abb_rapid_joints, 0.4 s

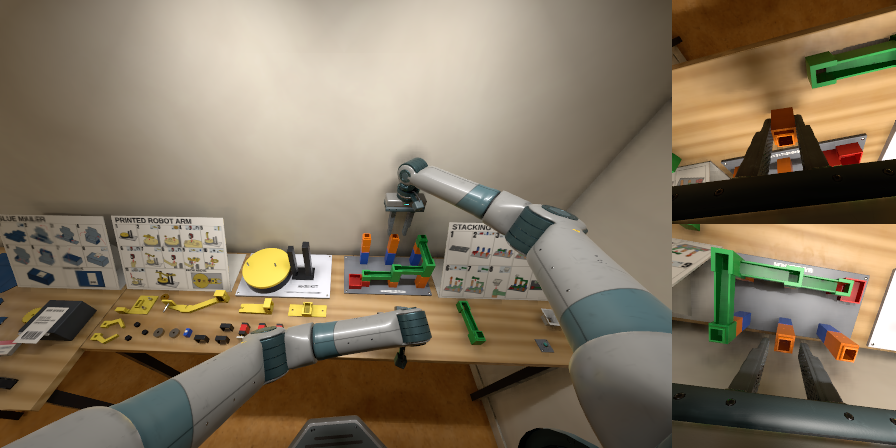R joints 71 33 -76 72 74 -88 42, 723 -277 203, 1 0 -100, 9 100 0, 45. L joints 34 -9 -83 89 9 -95 75, 446 -215 54, 41 -7 -91, 18 98 0, 31. Torso joints 884. Base. Camera 139 -8 814, 72 -4 -69, -6 -100 0
T_ROB_R: MoveAbsJ [71.1,33.4,-76.0,71.6,73.5,-87.7,41.6], vmax, fine, tool0;
T_ROB_R: g_MoveTo 45.0;
T_ROB_L: MoveAbsJ [34.2,-8.8,-83.0,89.1,8.9,-94.7,74.7], vmax, fine, tool0;
T_ROB_L: g_MoveTo 31.1;
Set_torso [884.2];
Set_base [0.0,0.0,0.0];

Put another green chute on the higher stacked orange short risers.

T_ROB_R: MoveAbsJ [69.8,47.9,-76.1,92.2,76.3,-88.9,25.1], vmax, fine, tool0;
T_ROB_L: MoveAbsJ [44.4,-8.4,-74.1,85.7,17.3,-95.5,68.4], vmax, fine, tool0;
T_ROB_L: g_MoveTo 0.0;
Set_base [-0.1,-0.1,0.0];
